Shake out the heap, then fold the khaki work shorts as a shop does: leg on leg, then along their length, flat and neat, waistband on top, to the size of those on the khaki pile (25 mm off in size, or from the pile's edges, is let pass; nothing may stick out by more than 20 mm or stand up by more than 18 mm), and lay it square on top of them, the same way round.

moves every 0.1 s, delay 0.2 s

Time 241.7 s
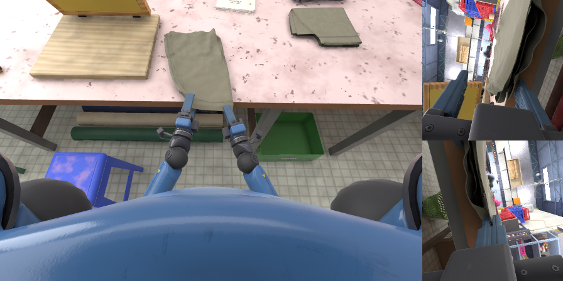C566 R511642350472495596501400495003e562646221 L478639353518500598500600500058e429647226 E500566

L500507500500500500464
L500505500
L500503500
hold
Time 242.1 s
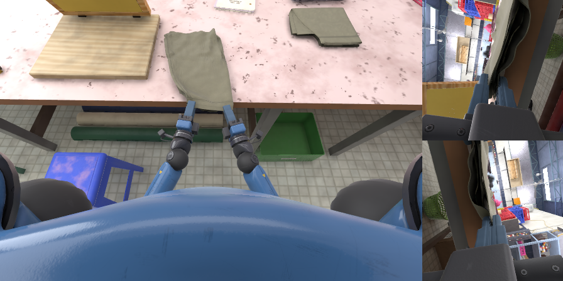C566 R511642350472495596501400495003e562646221 L478643354518500598500600500007e429647226 E500566

hold
hold
R500497500 L500496497499498500500
R500493500499500500500 L500491495498495500500
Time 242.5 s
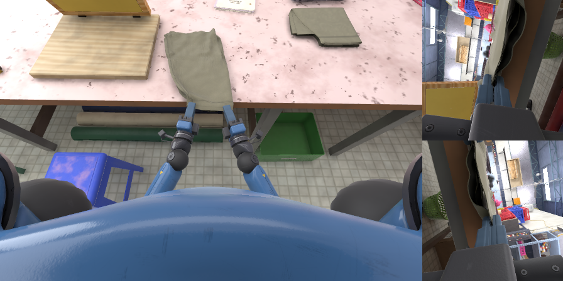C566 R511642350472495596501400495003e562646221 L478643354518500598500600500006e429647226 E500566

R500488501497500500500 L500487494498493500500
R501484502497500500500 L500483495497492500500
R501480506496501500500 L500478500496495499500
R500476510494501500500 L500475507495498499500
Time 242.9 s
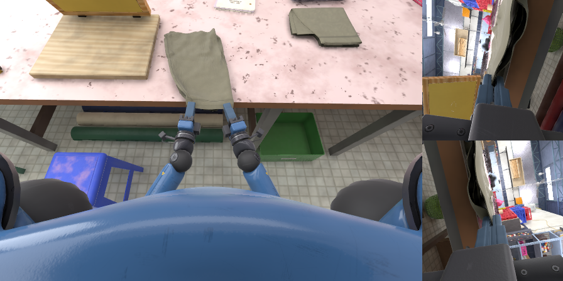C566 R511638350472498596501400498003e561647222 L478638351509504600500600496006e427648228 E500566

R499473514494500499500 L500473513494499500500
R499472517494499499500 L500472517494500500500
R500472518494499500500 L500473519494500500500
R500473518494500500500 L500473520494500500500
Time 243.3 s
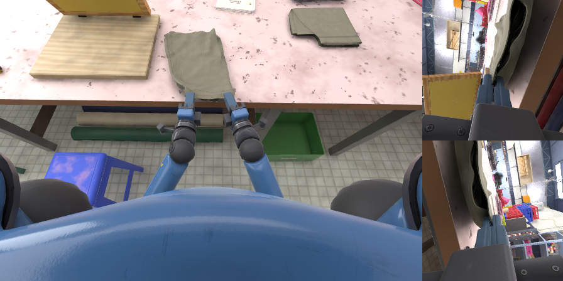C566 R511626356472507596501400507003e556649231 L478626356507512599501599488006e434650236 E500566

R500473518494500500500 L500474519494500499500
R500473517495500499500 L500474518495500499500
R500474518495501499500 L500474518495500500500
R500475518494501500500 L500475518494500500500
